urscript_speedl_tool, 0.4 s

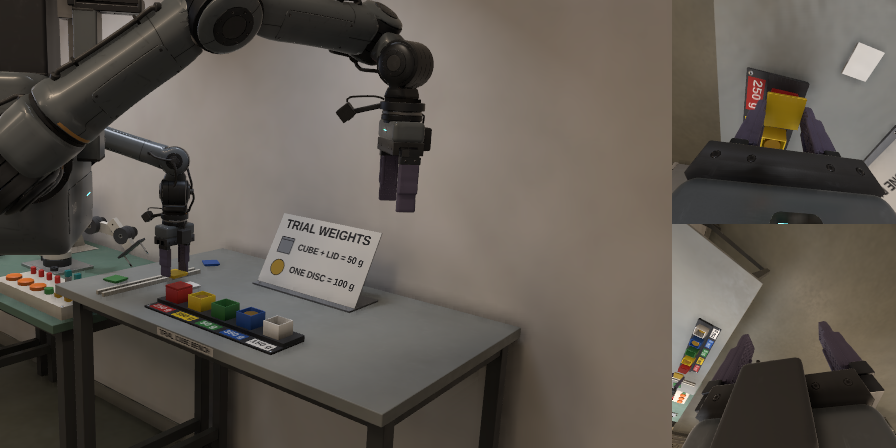R 104 176 1062, 0 100 0, 19 0 -98, 94. L -401 501 1717, 0 100 0, 57 0 82, 49. Base. Camera 595, 1 20 98, 100 -5 0

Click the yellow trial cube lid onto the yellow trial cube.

speedl(in_tool([0.000, 0.000, 0.000, 0.00, 0.00, 0.00]), a=5) # right
rq_move(0) # right
speedl(in_tool([-0.192, -0.009, 0.012, -0.01, -0.01, 0.08]), a=5) # left
rq_move(150) # left
set_base([0.000, 0.000, 0.000])
